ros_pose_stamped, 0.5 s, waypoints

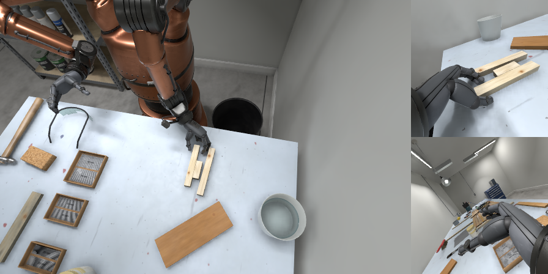R 478 -39 260, 67 74 -1, 74 -66 12, 81, tips 13 -10 103, 18 89 104, 3 90 105, -11 90 102. L 463 323 16, 58 1 -82, 2 -100 0, 39, tips 13 -15 104, 20 -64 105, 5 -68 105, -8 -34 55. Camera 755 460 749, -43 -14 -89, -22 97 -5
right_pose: {position: {x: 0.4781, y: -0.0388, z: 0.2601}, orientation: {x: -0.631, y: -0.329, z: -0.658, w: 0.247}}
right_gripper: {position: 0.0806}
right_thumb: {thumb_x: 0.0125, thumb_y: -0.0103, thumb_z: 0.1033}
right_index: {index_x: 0.0178, index_y: 0.0890, index_z: 0.1043}
right_middle: {middle_x: 0.0033, middle_y: 0.0896, middle_z: 0.1053}
right_ring: {ring_x: -0.0106, ring_y: 0.0899, ring_z: 0.1022}
left_pose: {position: {x: 0.4627, y: 0.3235, z: 0.0158}, orientation: {x: -0.953, y: -0.007, z: -0.302, w: 0.005}}
left_gripper: {position: 0.0390}
left_thumb: {thumb_x: 0.0127, thumb_y: -0.0146, thumb_z: 0.1045}
left_index: {index_x: 0.0203, index_y: -0.0641, index_z: 0.1053}
left_middle: {middle_x: 0.0051, middle_y: -0.0682, middle_z: 0.1046}
left_ring: {ring_x: -0.0081, ring_y: -0.0336, ring_z: 0.0548}

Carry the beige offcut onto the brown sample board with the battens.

right_pose: {position: {x: 0.4781, y: -0.0387, z: 0.2601}, orientation: {x: -0.631, y: -0.329, z: -0.658, w: 0.247}}
left_pose: {position: {x: 0.4632, y: 0.3234, z: 0.0466}, orientation: {x: -0.953, y: -0.014, z: -0.303, w: 0.005}}
left_gripper: {position: 0.0367}
left_thumb: {thumb_x: 0.0127, thumb_y: -0.0147, thumb_z: 0.1045}
left_index: {index_x: 0.0204, index_y: -0.0640, index_z: 0.1053}
left_middle: {middle_x: 0.0051, middle_y: -0.0638, middle_z: 0.1053}
left_ring: {ring_x: -0.0081, ring_y: -0.0336, ring_z: 0.0545}
